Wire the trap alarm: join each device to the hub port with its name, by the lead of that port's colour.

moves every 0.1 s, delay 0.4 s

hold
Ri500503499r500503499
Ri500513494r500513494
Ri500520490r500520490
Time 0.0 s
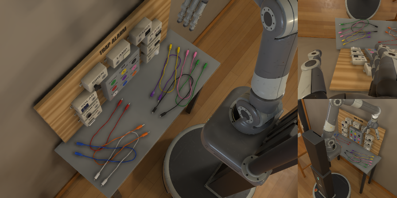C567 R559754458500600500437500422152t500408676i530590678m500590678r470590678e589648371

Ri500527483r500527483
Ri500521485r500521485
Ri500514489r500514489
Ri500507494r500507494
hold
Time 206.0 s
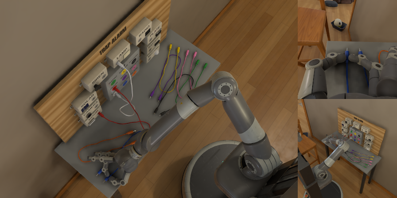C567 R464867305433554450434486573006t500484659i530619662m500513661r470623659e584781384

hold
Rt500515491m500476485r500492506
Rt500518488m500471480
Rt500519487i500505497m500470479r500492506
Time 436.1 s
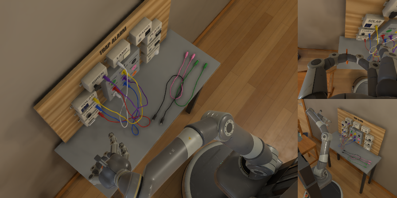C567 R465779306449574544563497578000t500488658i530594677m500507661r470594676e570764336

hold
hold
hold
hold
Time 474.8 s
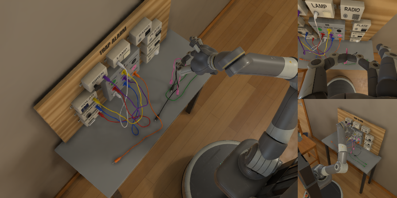C567 R543772408450575544563496578000t500488658i530594676m500507661r470595676e664768385

R499481506
R498472509
R497466511
R497462514
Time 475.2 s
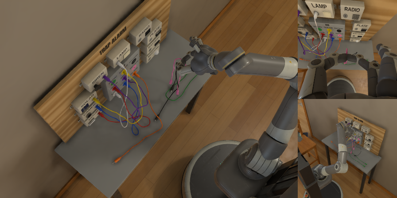C567 R543772408450575544563496578000t500488658i530594676m500507661r470595676e664768385

R497460515e477488495
R496463515
R497467513
R498474510501500501500
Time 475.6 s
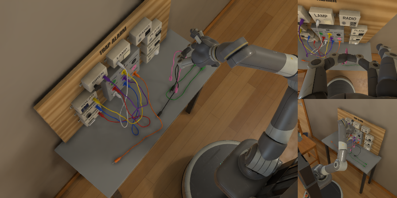C567 R543760411450574544563497578000t500488658i530594676m500507661r470595676e659764383

R498482507
R499491505
hold
hold
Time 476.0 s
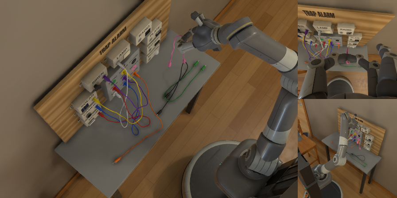C567 R541744418450575544563497578000t500488658i530594676m500507661r470595676e649759380

hold
hold
hold
hold
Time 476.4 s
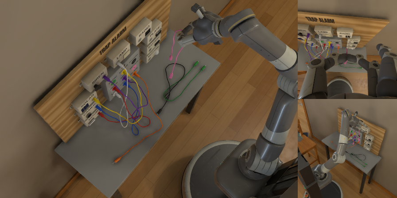C567 R541739420449574544563497578000t500488658i530594676m500507661r470595676e645757378

hold
hold
hold
hold
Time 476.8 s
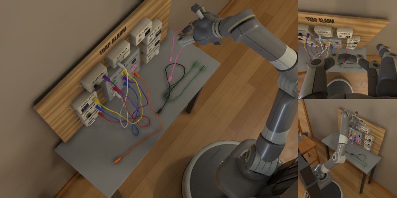C567 R541739420449574544563497578000t500488658i530594676m500507661r470595676e646757378

hold
hold
hold
hold
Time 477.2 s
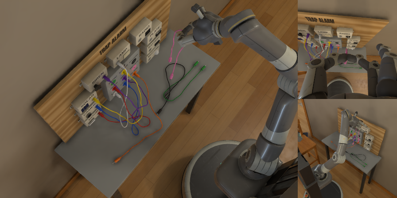C567 R541739420449574544563497578000t500488658i530594676m500507661r470595676e646757378

hold
hold
hold
hold
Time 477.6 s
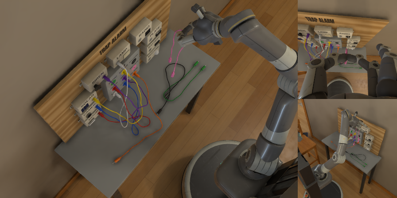C567 R541739420449574544563497578000t500488658i530594676m500507661r470595676e646757378

hold
hold
hold
hold
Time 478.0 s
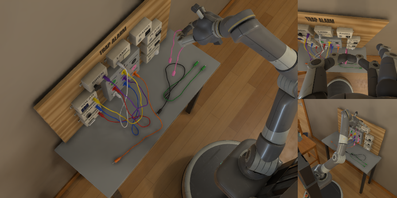C567 R541739420449574544563497578000t500488658i530594676m500507661r470595676e646757378

hold
hold
hold
hold
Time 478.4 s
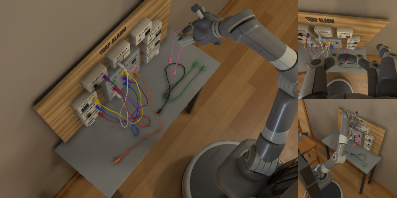C567 R541739420449574544563497578000t500488658i530594676m500507661r470595676e646757378

hold
hold
hold
hold
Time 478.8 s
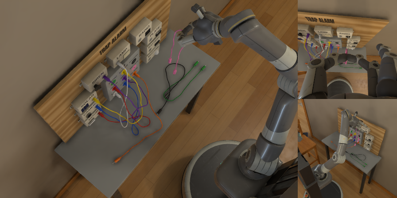C567 R541739420449574544563497578000t500488658i530594676m500507661r470595676e646757378

hold
hold
hold
hold
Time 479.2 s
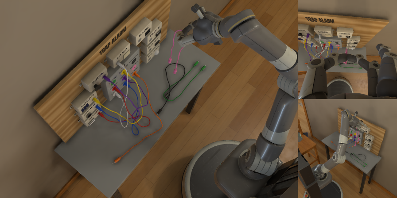C567 R541739420449574544563497578000t500488658i530594676m500507661r470595676e646757378

hold
hold
R501501503
R503503506500499500500
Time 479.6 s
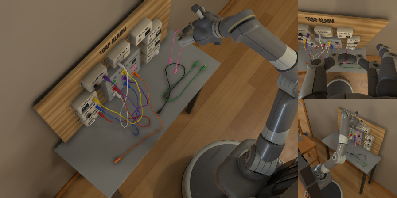C567 R541739420449574544563497578000t500488658i530594676m500507661r470595676e646757378

R505506510
R507509514500498500500
R509512520500497500500t500508495m500487491
R511515527500497500500t500505497m500491494r500499500
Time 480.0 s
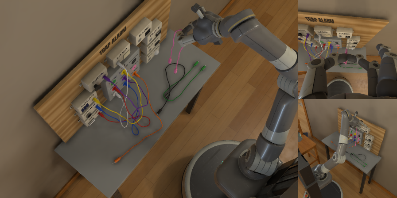C567 R541740421449574544563497578000t500488658i530594676m500507661r470595676e646758379

R513518532500496500500m500492495
R516521536500495500500
R519525541500495500500m500491495r500501500e510529525
R520527546500495500500m500490494e508532526
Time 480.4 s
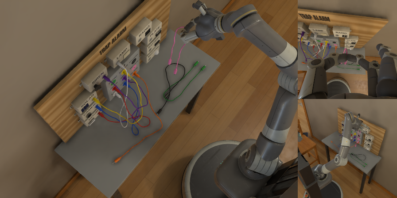C567 R544744428447574542560497580000t500488658i530594676m500507661r470595676e649762383

R520528548500494500500t500507496m500489493e506532524
R520528547500494500500m500487492e504530520
R519526542500495500500t500508495m500486491e502526517
R517523538500496499500t500509494m500485490e499522514
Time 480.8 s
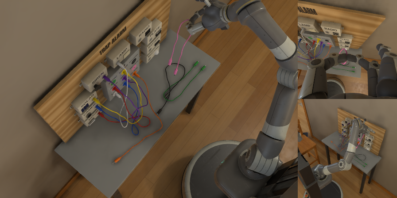C567 R551754445445574538554496584000t500488658i530594676m500507661r470594676e653772393

R514519532500496499500
R511516527500497500500
R510513522501498500500
R508509517501499500500t500508495m500487491
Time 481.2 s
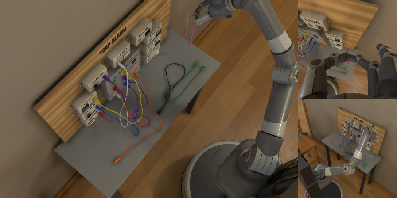C567 R560766465441574533546497589000t500488658i530594676m500507661r470595676e655786402

R505506511500499500500t500505497m500491494r500499500
R502504506m500492495
R501506502
R500509499
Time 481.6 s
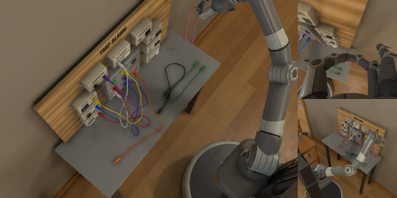C567 R564773476440574530541497591000t500488658i530594676m500507661r470595676e654792406

R500512498r500501500
R500513498
R500513498
R499513498
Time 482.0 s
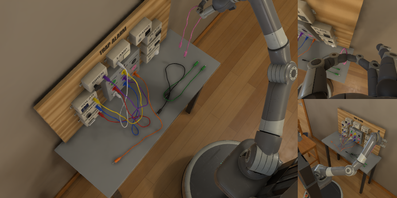C567 R565776478440574529541497591000t500488658i530594676m500507661r470594677e654794407

R499514499e510506499
R500514499e511504498
R500513498e509506499
R499513498
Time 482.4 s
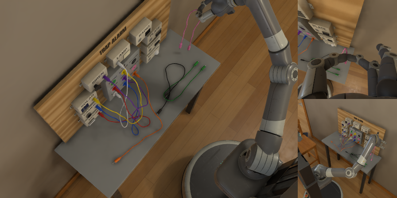C567 R565781478440574530541497591000t500488658i530594676m500507661r470595676e658798408

R499513498
R499513497
R498513492
R497513485
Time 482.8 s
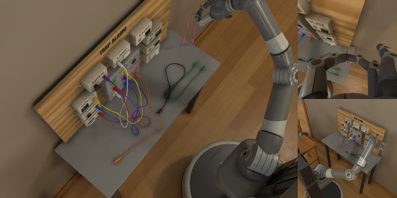C567 R565788477440574530541496591000t500488658i530594676m500507661r470595676e662801407

R494515477500499500500
R492519471
R491522468e515514498
R491523467m500491495e514514498
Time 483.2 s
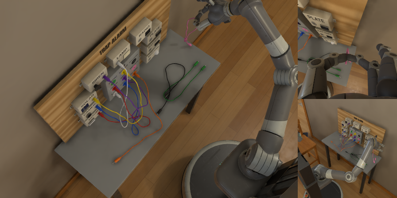C567 R564794474440574530541497591000t500488658i530594676m500507661r470595676e665805408

R490524467m500490494e512513498
R490524468t500507496m500489493e512511497
R490526468t500506497m500490494e509511498
R490527470t500507496m500489493e507512499
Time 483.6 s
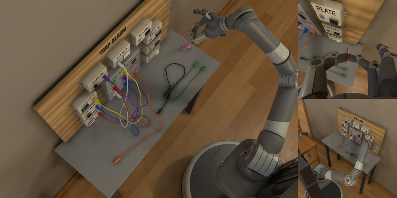C567 R561802461440574530541496591000t500488659i530594676m500507661r470595676e672810407

R490529471t500506497m500490494r500499500e507513499
R491530472t500507496m500489493e506513499
R491531473t500504497m500492495e504514500
R490532474e504513500
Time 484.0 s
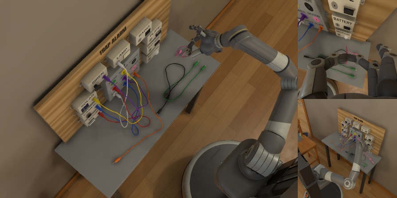C567 R557813447440574530541496591000t500488659i530594676m500507661r470595677e678815405

R491532474e503513500
R492532475r500501500e500514501
R491533476e499516502
R491534476e498516502
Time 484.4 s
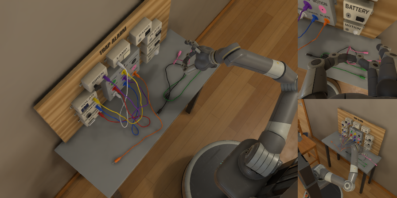C567 R552827435440574530541496591000t500488659i530594676m500507661r470594677e680822405

R492533476e498512501
R492532476500500499500e498510502
R492530477501500498500e492506504
R492527479502500497500e490500505
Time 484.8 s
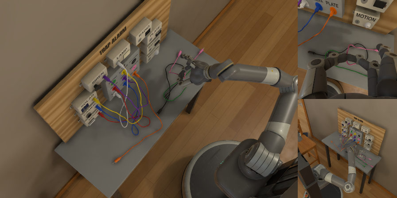C567 R548842424440574530540496591000t500488659i530594676m500507661r470595676e681828406

R493521483502500497500t500505497m500491495e490496505
R495515488501500497500m500492495e491495504
R498507494501500498500m500491495e494496503
Rm500492495
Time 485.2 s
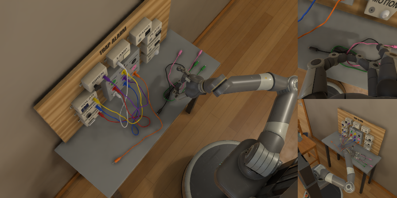C567 R545855414441575531541495591000t500488659i530594676m500507661r470595677e680833407

Rm500491495
Rm500492495
hold
hold
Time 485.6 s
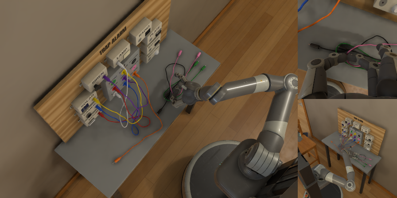C567 R543861409444576532541491591000t500488659i530594677m500507661r470595677e676831408

Ri500501500
Rt500501498i500508496m500498497r500508496
Rt500493499i500517491m500508498r500517491
Rt500488500i500522486m500514499r500528482
Ri500520486m500514500
Ri500515489r500510492
